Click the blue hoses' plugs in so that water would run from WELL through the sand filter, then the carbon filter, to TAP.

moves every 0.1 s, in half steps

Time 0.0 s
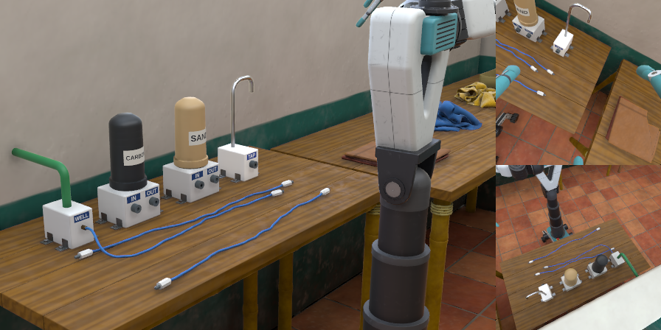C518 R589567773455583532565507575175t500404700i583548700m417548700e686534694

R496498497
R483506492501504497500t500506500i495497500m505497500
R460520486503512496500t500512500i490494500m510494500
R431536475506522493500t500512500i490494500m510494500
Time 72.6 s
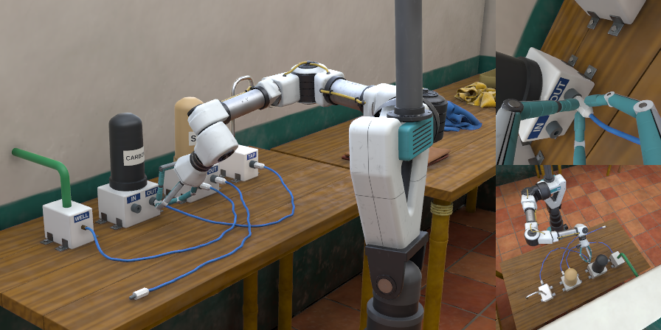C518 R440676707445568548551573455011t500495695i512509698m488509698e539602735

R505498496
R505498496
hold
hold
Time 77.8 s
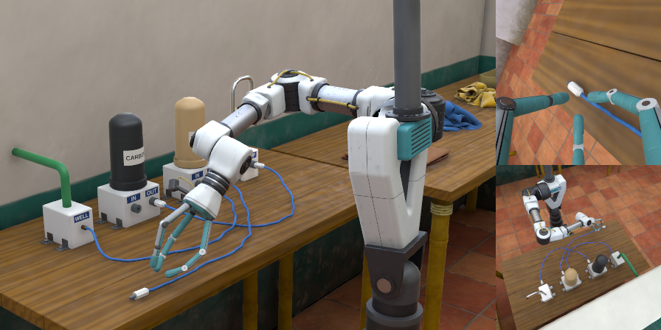C518 R450677611447569451551572547029t500479700i518510699m482511699e526605724

R465518468500496500500e472506469
R455532457502494499500
R458540458
R469542466
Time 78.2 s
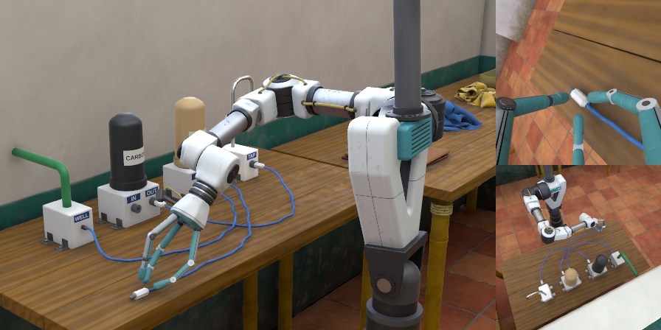C518 R443682605449570450550572549029t500479700i518510699m482511699e521607718

R478536477
R490524487
R497514493
hold
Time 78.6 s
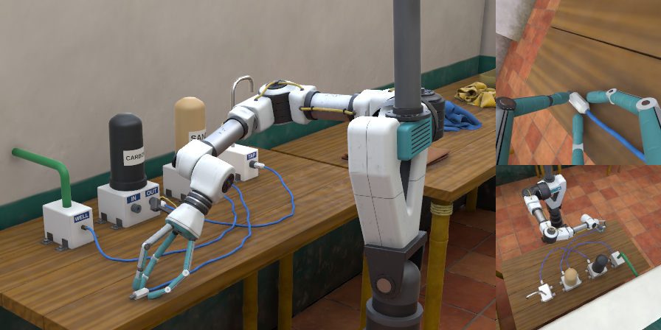C518 R442686603449570450550572549028t500479700i518509699m482509699e519610715

hold
R499506498t500503500i498500501m502500501
R499510498t500505500i496499501m504499501
R499512498t500505500
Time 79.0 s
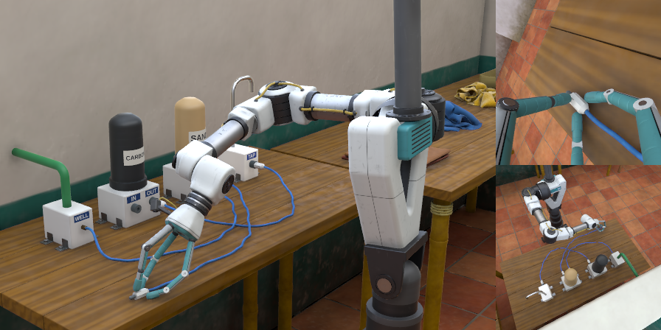C518 R441686603449570450550572549020t500483700i515506699m485506699e519611715

Rt500501500i499502500m501502500
R501502497t500505498i494499498m506500498
R501492497t500508497i491498497m509498497
R501472497m508498498
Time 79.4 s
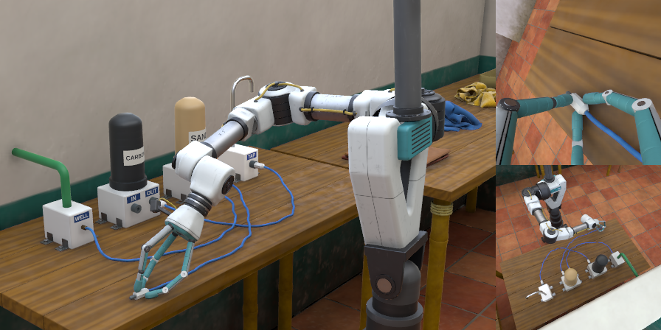C518 R441687603449570450550572549017t500484699i514506699m487506698e519611715

R501452497t500507498i491496497m509496497
R501438497i489494496m511494496e503462507
R501438497t500507498i488493496m512493496e503460507
R503456496i487493496m513493496
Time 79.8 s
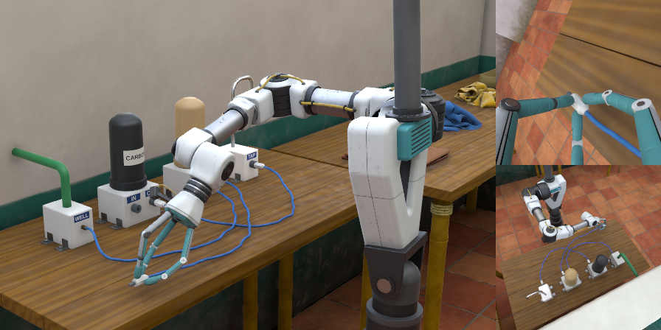C518 R441678603449570450550572549015t500487698i513506698m487505698e519606715

hold
R501490497i487494495m513494495
hold
hold
Rm513495495
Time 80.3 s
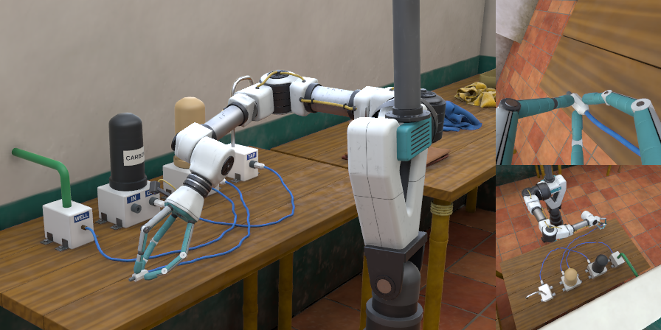C518 R441676603449570450550572549014t500487698i513505699m487505698e519604715

R503498512500504500500t500513496i479490492m520491492
R506494537500514500500t500515495i477489490m523489490
R510492564500526500500t500515494i475488489m524488489
R513490584501538502500t500515494i474487488m526487488
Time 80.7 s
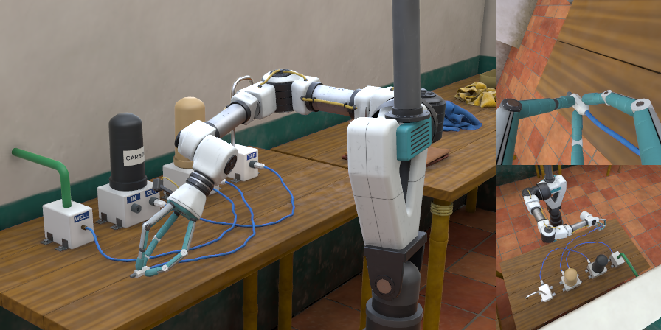C518 R442675608446570453553572545013t500488698i513505698m488505698e521603718

R515492592501546502500t500515494i473487488m527487488
R513492593501550502500
R512494587501552502500e531506532
R511494583501552502500e524506522
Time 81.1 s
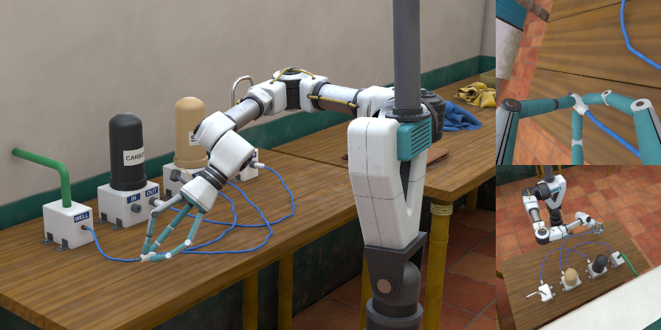C518 R443674624435569468562572530012t500489697i512505698m488505698e528604725

R511496579501552502500e516508515
R510496577501552502500e511510510
R509498575501552502500i472487487m527488488e507514506
R507498572501552502500e501508502
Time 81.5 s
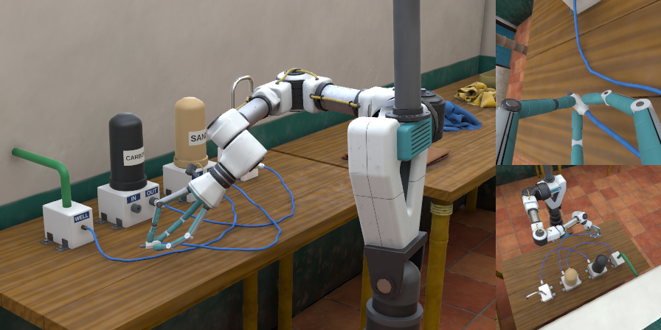C518 R444674639428569488568573511012t500489697i512505698m488505698e530605728

R507498572501552502500
R507500572501552502500
R506500573501552502500
R504500573501552502500t500514495i472488487m528488487
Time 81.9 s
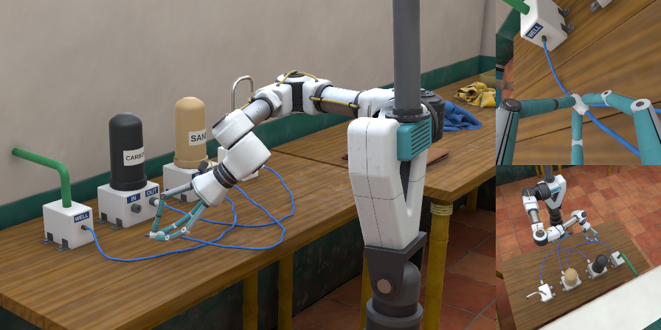C518 R445674652427568509568573491012t500489697i512505698m488505698e529607727

R500500575501552502500
R496500580503552501500
R489502585503552501500e491504491
R480502589501552502500
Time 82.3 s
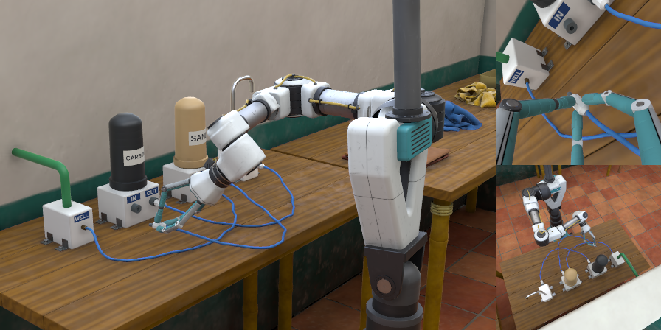C518 R445675667433568530562574473012t500489697i512505698m488505698e528609726

R472504591501550502500
R464504588501544502500i471488487m529489487
R463504577501534502500
R466502563
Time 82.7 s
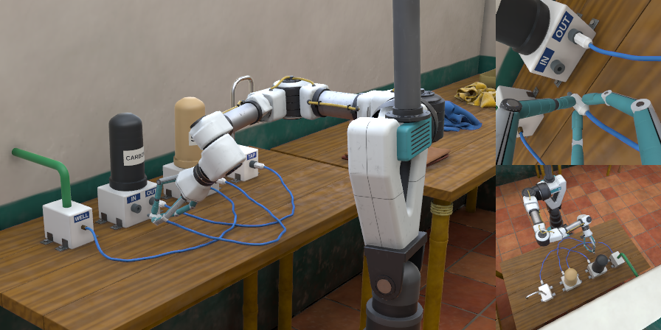C518 R440676683442567546553574458012t500489697i512505698m488505698e527610725

R475500545
R486500527
hold
hold
